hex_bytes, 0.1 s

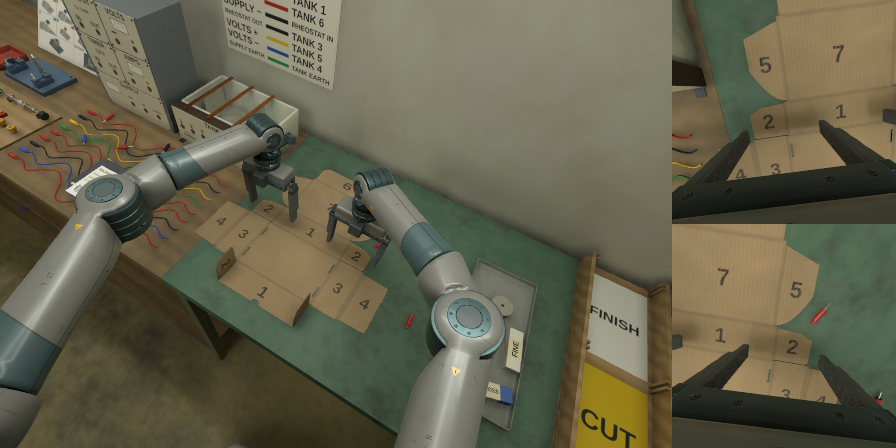R 123 785 508, -4 100 2, 87 4 -49, 128. L -104 782 635, 4 100 -3, 87 -4 -50, 128. Base. Camera 1687, 8 80 60, 100 -10 0

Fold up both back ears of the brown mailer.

8087F98407FF80380F00080F7E4846800800800000800800800
